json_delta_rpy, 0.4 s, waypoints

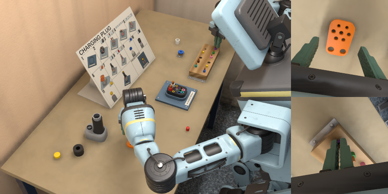R 439 -405 61, -1 -1 -100, -92 39 0, 5. L 502 307 45, 0 -1 -100, 96 27 0, 76. Base. Camera 42 989 1091, 36 -60 -71, -86 -52 0

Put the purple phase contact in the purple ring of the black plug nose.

{"right": {"position": {"x": 1.4, "y": 8.4, "z": 49.2}, "rotation": {"roll": 0.0, "pitch": -0.1, "yaw": 0.0}, "grip": 0.00}}
